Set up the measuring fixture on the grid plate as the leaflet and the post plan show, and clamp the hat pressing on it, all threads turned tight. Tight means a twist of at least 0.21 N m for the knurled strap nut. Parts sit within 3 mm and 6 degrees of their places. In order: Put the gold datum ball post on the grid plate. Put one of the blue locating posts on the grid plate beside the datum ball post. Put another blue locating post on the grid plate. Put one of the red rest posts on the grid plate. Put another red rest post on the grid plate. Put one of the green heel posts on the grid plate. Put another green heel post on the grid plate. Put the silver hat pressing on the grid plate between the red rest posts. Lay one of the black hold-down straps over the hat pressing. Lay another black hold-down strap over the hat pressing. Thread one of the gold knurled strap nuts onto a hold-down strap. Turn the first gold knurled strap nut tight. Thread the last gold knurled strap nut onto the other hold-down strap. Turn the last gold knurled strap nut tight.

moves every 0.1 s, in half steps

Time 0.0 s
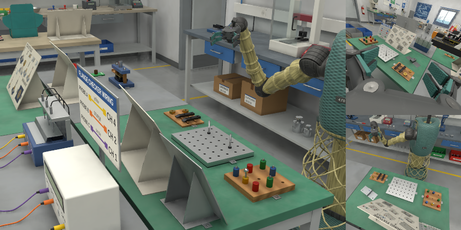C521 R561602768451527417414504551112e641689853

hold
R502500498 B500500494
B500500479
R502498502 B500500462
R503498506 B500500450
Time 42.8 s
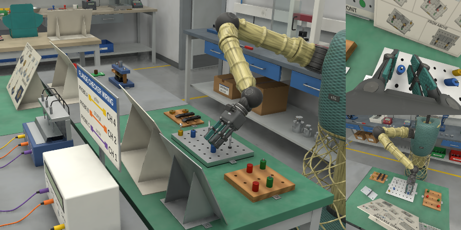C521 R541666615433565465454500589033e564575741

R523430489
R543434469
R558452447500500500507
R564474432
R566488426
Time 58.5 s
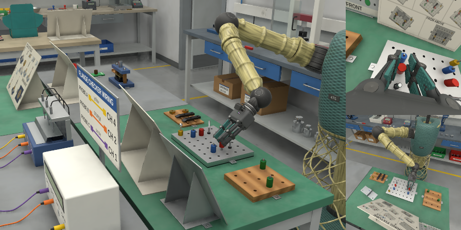C521 R550668619430562463453500589020e564575744

R502510500
R502510500
R500510500
R500510500
R500508500
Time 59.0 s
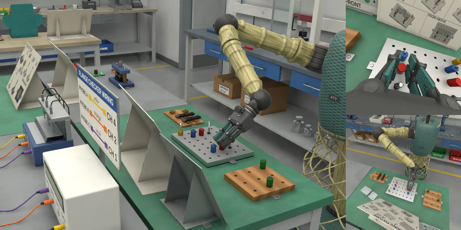C521 R550671619430562463453500588020e563577743

hold
R502500500
hold
hold
R500500500500500500512
hold
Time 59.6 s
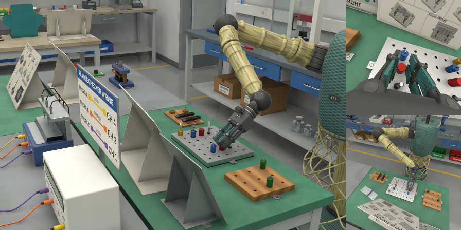C521 R550672619430562463453500588032e563577743

hold
hold
R502494500
R502482500
R504462500
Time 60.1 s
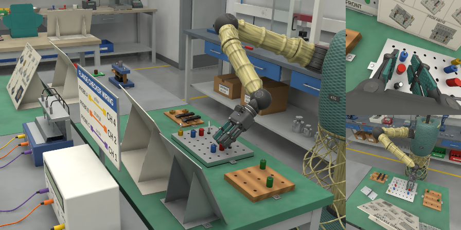C521 R550669620430562463453500588033e563576743

R508440501
R525428489
R547434470
R564450450502500498507
R573474437
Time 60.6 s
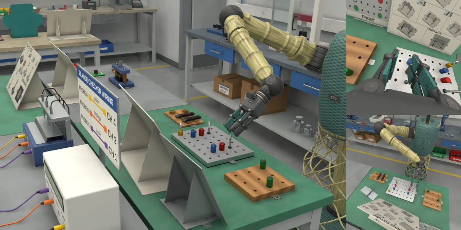C521 R561653612431562463453500588037e568566739

R574490431502500498500
R574498429502500498500
R574500429502500498500
R572502429502500498500
R566512432
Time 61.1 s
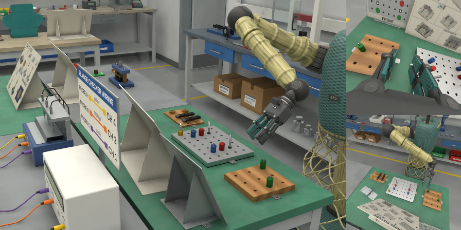C521 R581653592432564465454500589040e575565715

R553526437500500498500
R535530454500500498500
R515528474
R503518492
R500508498
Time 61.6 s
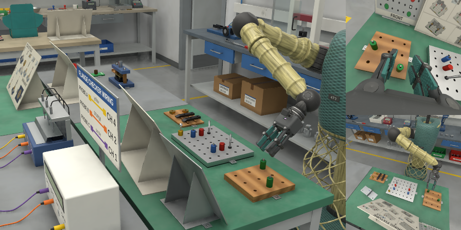C521 R587660584433565465454500589040e579570702

hold
hold
hold
R496510498
R492522497
R489538493
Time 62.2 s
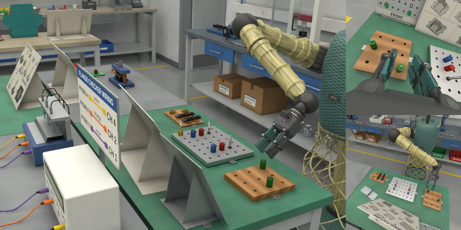C521 R586662583433565465454500589040e579571702

R487548492
R489544493
R494528499
R500512500
R502504500
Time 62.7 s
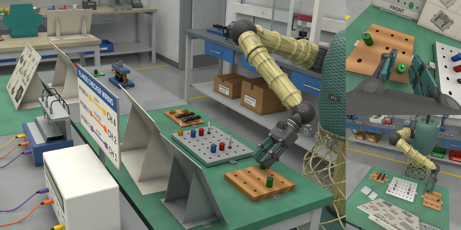C521 R584671582433565465454500589040e577577699

hold
R500500500500500500460
hold
hold
hold
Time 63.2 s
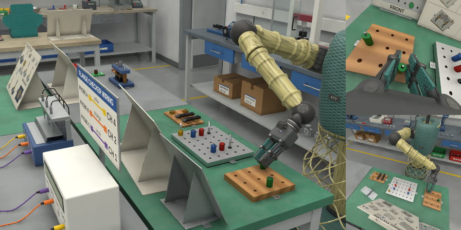C521 R584671582433565465454500589021e577577699

hold
hold
R500486500
R500472500
R500450502
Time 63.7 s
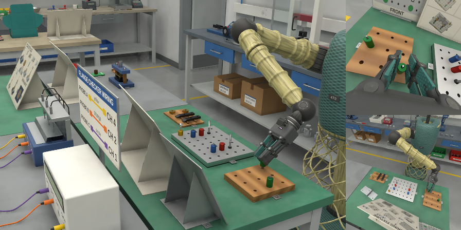C521 R584667582433565465454500589020e578575700

R497432508
R489420526
R479418547
R468436570
R462460587
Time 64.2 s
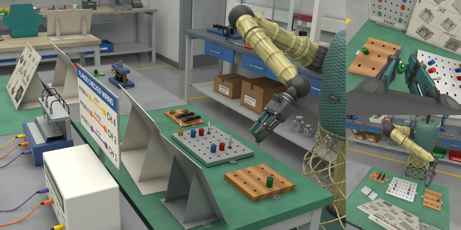C521 R578648594433565465454500589020e576563715

R457482594
R457494596
R457500598
R455500598
R457502598
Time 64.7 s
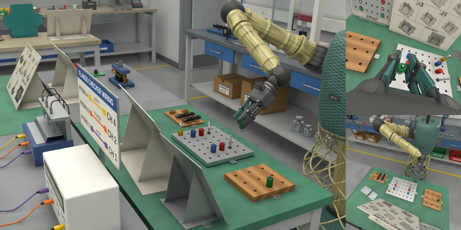C521 R567647621433565465453500589020e570561744

R457500598
R457500598
R457500598
R457504598
R457508598
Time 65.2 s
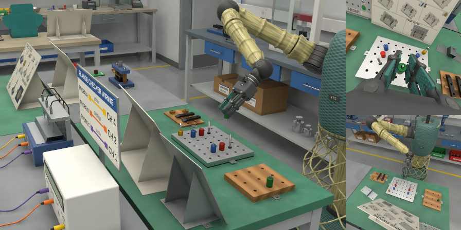C521 R555648649433565465454500589020e569564775

R460526589
R465548579
R476566551500500500500
R489572527
R497556508
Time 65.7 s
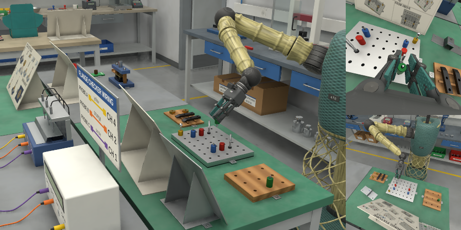C521 R548663664433565465453500588020e568575793

R500534500
R502516500
hold
hold
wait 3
R500502500
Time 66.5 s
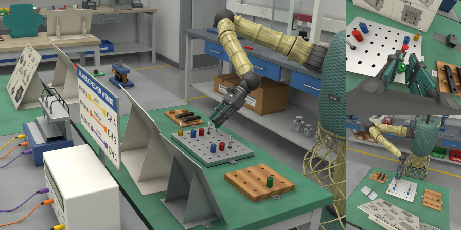C521 R548666664433565465454500589020e567578792

R500506500
R500510500
R500510500
R500510500
R500508500
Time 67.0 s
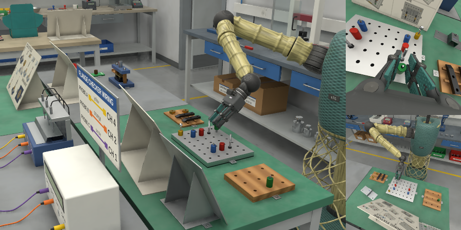C521 R548669664433565465454500589020e566579792

R500508500
R502510500
R502510500
R502510498
R500508498
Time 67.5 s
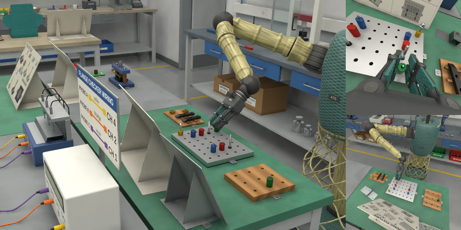C521 R548671664433565465454500589020e565581791

hold
hold
R500500500500500500512
hold
hold
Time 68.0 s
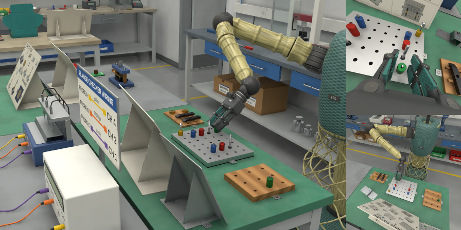C521 R548672664433565465454500589033e565581791

hold
R502498500
R502486500
R502470500
R508444497
R515426488500500500507
